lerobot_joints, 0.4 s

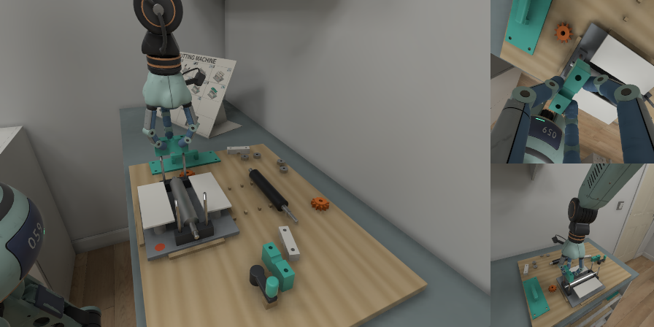R joints 1 13 125 12 38 79, 380 29 1003, -1 13 -99, 0 -99 -13, 28, tips 0 -21 151, 20 11 147, -20 10 146. Torso joints 313. Base. Camera 308 -504 1237, 37 79 -49, 91 -41 3
{"j1.pos": 0.6, "j2.pos": 13.3, "j3.pos": 124.7, "j4.pos": 12.4, "j5.pos": 38.3, "j6.pos": 79.3, "grip.pos": 20, "thumb_x.pos": 0.0, "thumb_y.pos": -20.6, "thumb_z.pos": 150.8, "index_x.pos": 19.6, "index_y.pos": 10.9, "index_z.pos": 146.7, "middle_x.pos": -20.0, "middle_y.pos": 10.4, "middle_z.pos": 146.4, "t1.pos": 312.6, "forward.pos": 0.0, "left.pos": 0.0, "turn_left.pos": 0.0}

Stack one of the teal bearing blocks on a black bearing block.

{"j1.pos": 0.7, "j2.pos": 14.2, "j3.pos": 125.2, "j4.pos": 13.2, "j5.pos": 36.7, "j6.pos": 78.5, "grip.pos": 9, "thumb_x.pos": 0.0, "thumb_y.pos": -11.2, "thumb_z.pos": 147.3, "index_x.pos": 16.7, "index_y.pos": 5.5, "index_z.pos": 145.1, "middle_x.pos": -17.0, "middle_y.pos": 4.6, "middle_z.pos": 144.6, "t1.pos": 312.6, "forward.pos": -0.2, "left.pos": -0.1, "turn_left.pos": 0.0}
